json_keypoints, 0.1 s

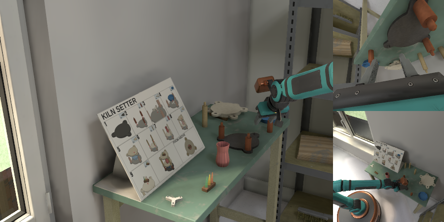R 657 -73 101, 63 -7 -77, 11 99 0, 52. Camera -683 848 789, 87 -33 -37, -37 -93 -3
{"arm": {"points": [581.2, -65.4, 194.0, 653.1, -109.2, 101.1, 660.8, -37.3, 101.3]}}

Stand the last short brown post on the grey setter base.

{"arm": {"points": [616.9, -110.5, 171.8, 685.3, -161.2, 79.8, 699.4, -90.3, 79.6]}}
